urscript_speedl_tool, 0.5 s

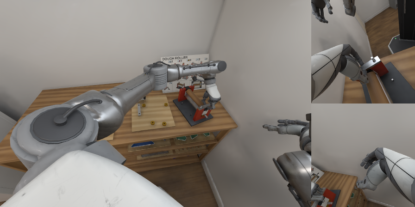R 463 382 239, -11 70 70, 99 1 15, 50, tips 13 18 134, 25 84 135, 6 84 136, -11 84 132. L 322 546 483, -2 100 2, -39 -2 92, 7, tips 17 -35 123, 18 -68 123, 7 -48 68, -11 -47 60. Base. Head 36 47. Camera 690, 0 73 68, 100 0 0

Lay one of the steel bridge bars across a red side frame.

speedl(in_tool([0.000, 0.001, 0.000, 0.00, 0.00, 0.00]), a=5) # right
rq_move(133) # right
set_thumb([0.000, 0.000, 0.000]) # right
set_index([0.000, 0.000, 0.000]) # right
set_middle([0.000, 0.000, 0.000]) # right
set_ring([0.000, 0.000, 0.000]) # right
speedl(in_tool([0.010, 0.007, -0.041, 0.01, -0.01, -0.04]), a=5) # left
rq_move(205) # left
set_thumb([-0.003, 0.020, 0.000]) # left
set_index([-0.001, -0.018, 0.000]) # left
set_middle([0.000, 0.000, 0.012]) # left
set_ring([0.000, 0.005, 0.013]) # left
set_base([0.000, 0.000, 0.000])
set_head([0.00, 0.00])
